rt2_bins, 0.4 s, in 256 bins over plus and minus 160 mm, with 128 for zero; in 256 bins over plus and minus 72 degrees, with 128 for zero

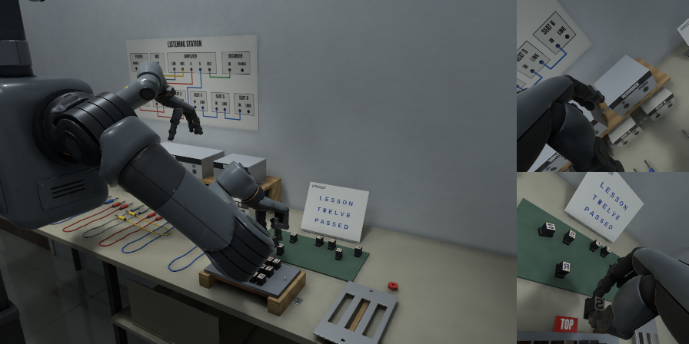R 535 -232 108, -4 -18 -98, 95 -32 2, 7, tips 17 28 123, 25 60 125, 6 44 67, -13 41 60. L 583 169 345, 0 0 -100, -100 0 0, 96, tips 17 13 122, 29 -106 123, 6 -107 125, -18 -107 121. Base. Camera -225 -776 607, 75 59 -31, 61 -79 -1

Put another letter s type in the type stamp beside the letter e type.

0 92 128 127 127 136 137 255 128 128 128 128 128 128 128 128 128 128 128 128 128 128 128 128 128 128 0 128 128 128 128 128 128 128 128 128 128 128 128 128 128 128
